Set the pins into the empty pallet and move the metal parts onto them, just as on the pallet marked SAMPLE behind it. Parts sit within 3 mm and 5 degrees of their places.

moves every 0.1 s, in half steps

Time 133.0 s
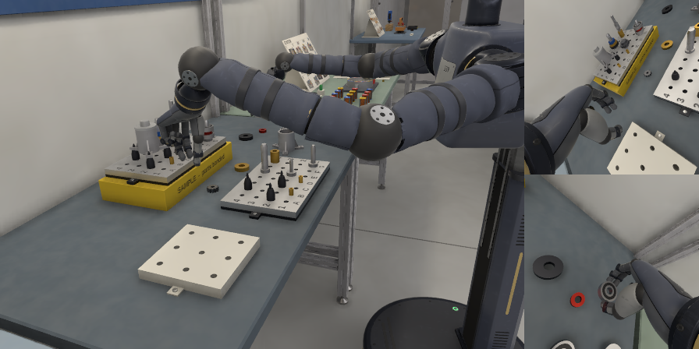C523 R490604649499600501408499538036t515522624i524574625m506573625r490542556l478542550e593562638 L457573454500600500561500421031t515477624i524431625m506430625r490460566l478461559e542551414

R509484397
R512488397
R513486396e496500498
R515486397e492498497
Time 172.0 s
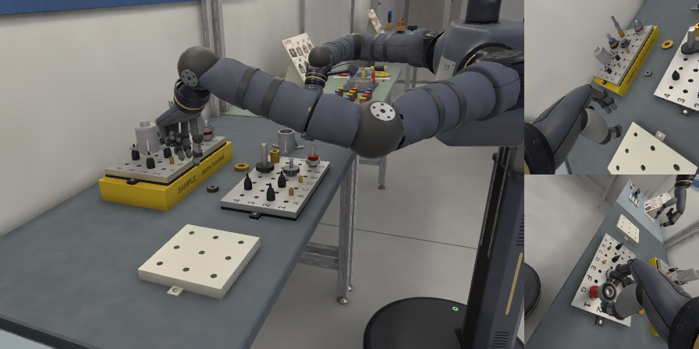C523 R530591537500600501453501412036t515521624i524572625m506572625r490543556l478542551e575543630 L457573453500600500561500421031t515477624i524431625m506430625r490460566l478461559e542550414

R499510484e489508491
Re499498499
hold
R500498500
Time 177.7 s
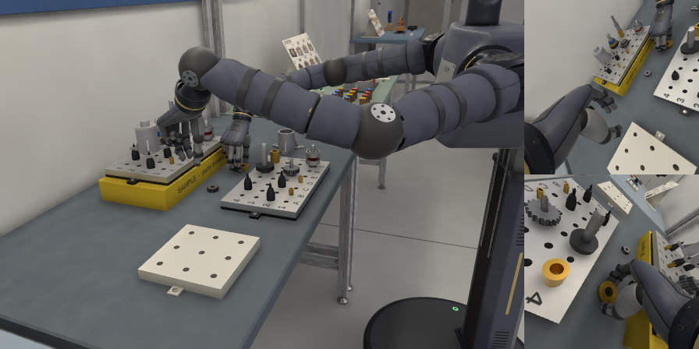C523 R476617548500600500461500408040t515519624i524574625m506573625r490540563l478540557e555559602 L457573454500600500561500421031t515477624i524431625m506430625r490460566l478461559e542550414

Ri500494499m500495499r500500497l501501498
Rl501501498
Rr500500497l500500498
hold
R500502500r500501497l500500498
R500492500
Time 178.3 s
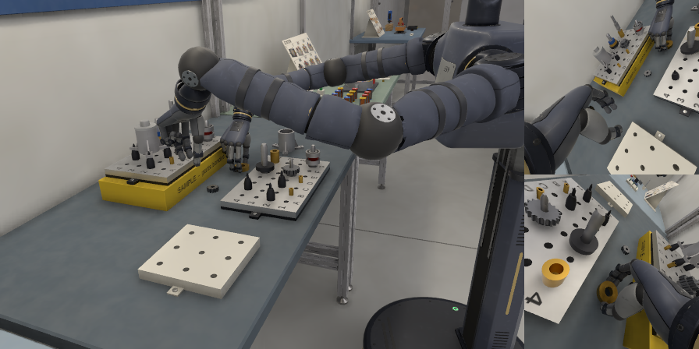C523 R476617548500600500461500408040t515519624i524574625m506573625r490540559l478541553e555559602 L457573454500600500561500421031t515477624i524431625m506430625r490460566l478461559e542550414

R500476500500502500500r500501498l500501498
R500444500500508500500
R501416499500512500500e505452523
R509400492500514500500r500501499e503440524
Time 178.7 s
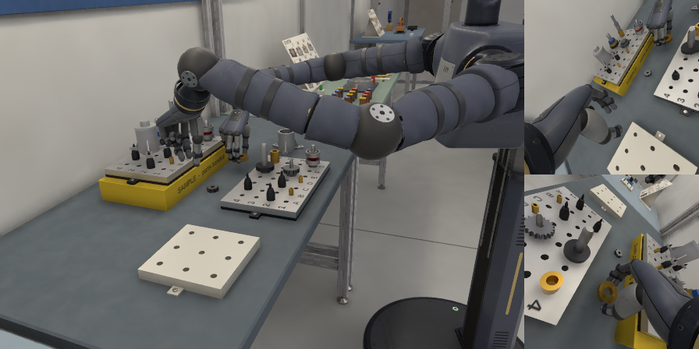C523 R476606548500600500456500410040t515519624i524574625m506573625r490541557l478542551e555554605 L457573454500600500561500421031t515477624i524431625m506430625r490460566l478461559e542550414

R519400480500516500500
R537418458500516500500
R552438439500516500500r500502499
R563460429499516499500
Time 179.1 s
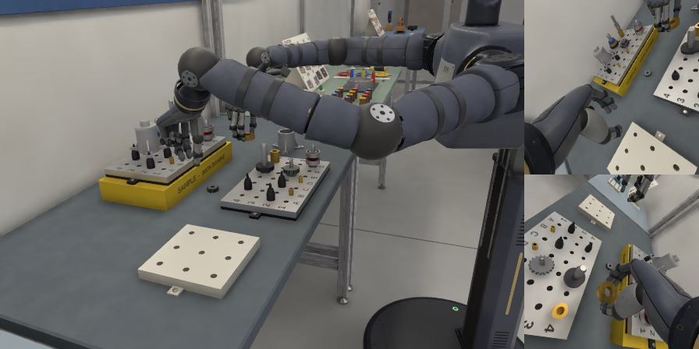C523 R484588539500600501446500416040t515519624i524574625m506573625r490542556l478542551e557543610 L457573454500600500561500421031t515477624i524431625m506430625r490460566l478461559e542550414

R563480429499514499500
R545498448500510500500e500482500
R527510470500506500500e499488496
R512510486
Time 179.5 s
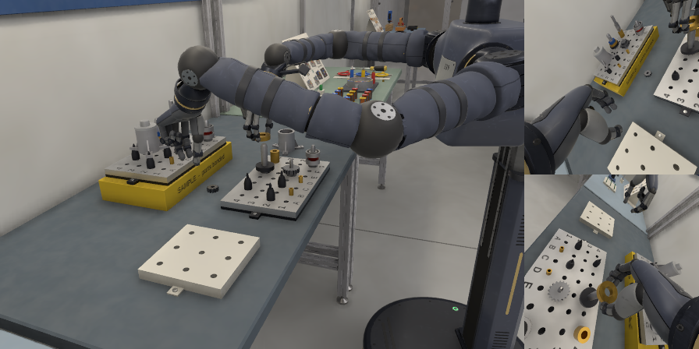C523 R494587528499600501439500421040t515519624i524574625m506573625r490543556l478542551e558538610 L457573454500600500561500421031t515477624i524431625m506430625r490460566l478461559e542550414

hold
hold
hold
hold
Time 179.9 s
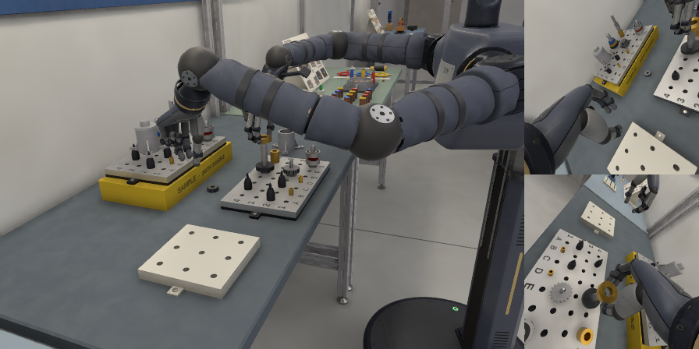C523 R495588528500600500439500421040t515519624i524574625m506573625r490543556l478542551e558539610 L457573454500600500561500421031t515477624i524431625m506430625r490460566l478461559e542550414

hold
R501508501
R501514501
R501520501
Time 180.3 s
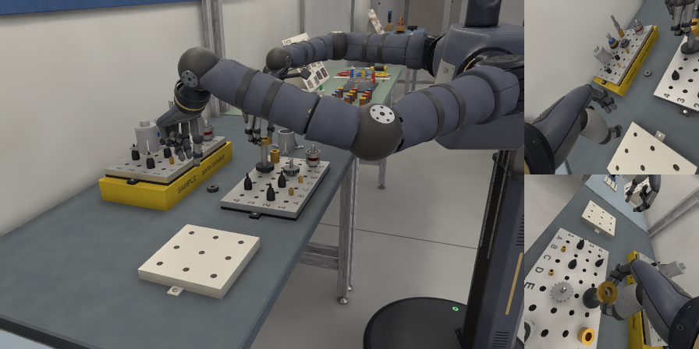C523 R495589528500600500439500421040t515519624i524574625m506573625r490543556l478542551e558539610 L457573454500600500561500421031t515477624i524431625m506430625r490460566l478461559e542550414

R501526501
R503538500
R500548500
R500552500
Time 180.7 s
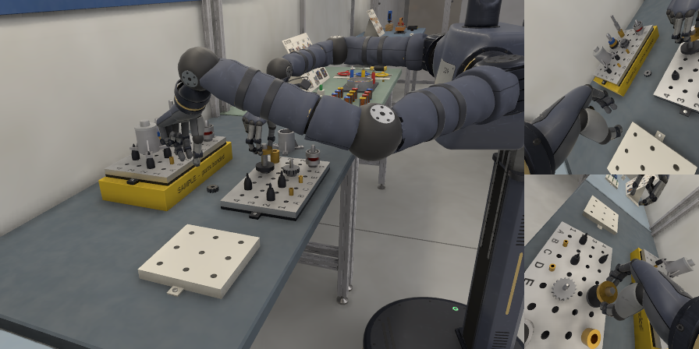C523 R495598528500600500439500421040t515519624i524574625m506573625r490543556l478542551e558544610 L457573454500600500561500421031t515477624i524431625m506430625r490460566l478461559e542550414

R500550500t500508499i499496500m500496499
R500534500t500503500i500499500m500499500
R503518500t500499500i500501500m500501500e500498500
R501506499t500498500i500502500m500502500e500492500
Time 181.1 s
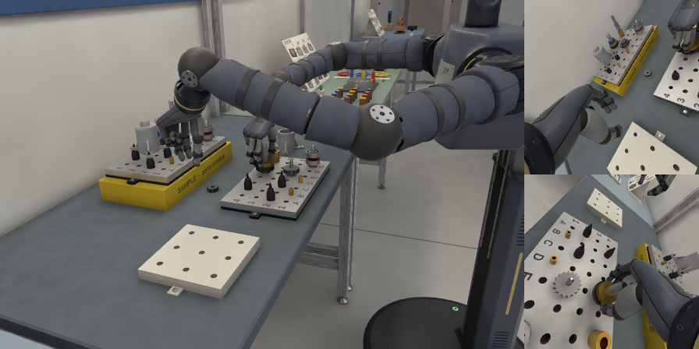C523 R495606528500600500439500421042t515518625i524575626m506574625r490543556l478542551e557547610 L457573454500600500561500421031t515477624i524431625m506430625r490460566l478461559e542550414

Rt500497500i500503500m500504500e500498500
Rt500496500i500504500m500504500
Rt500495500i500505500m500506500r500498504l500499501
Rt500497500l501498505
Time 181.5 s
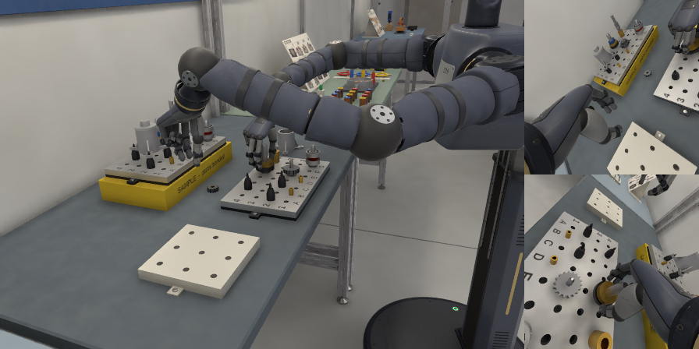C523 R495606528500600500439500421051t515513625i524579626m506579626r490543556l478541551e557547610 L457573454500600500561500421031t515477624i524431625m506430625r490460566l478461559e542550414

R501500501r500498507l500499504
R501490501r500499504l500499503
R500470500r500500504l500500502
R500442500r500500502
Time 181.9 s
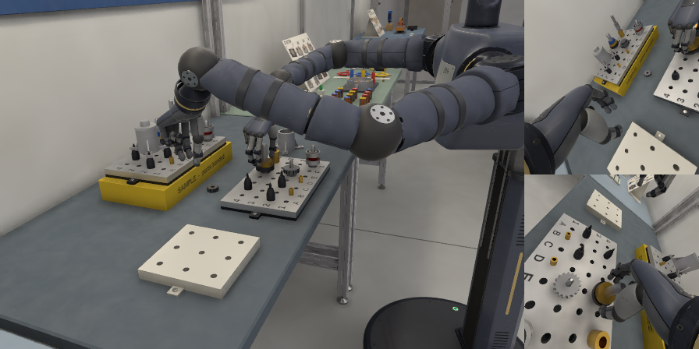C523 R495604528500600500439500421055t515512625i524581626m506582626r490541563l478540556e557546610 L457573454500600500561500421031t515477624i524431625m506430625r490460566l478461559e542550414

R501416501r500500502l501500502
R513414515t500502500i499499500m500499500r500499502l501499503
R538440544t501507499i499497499m500497499r500500501l501500501e535466547
R558472569t500501500i500499500m500499500r500500501l500500501
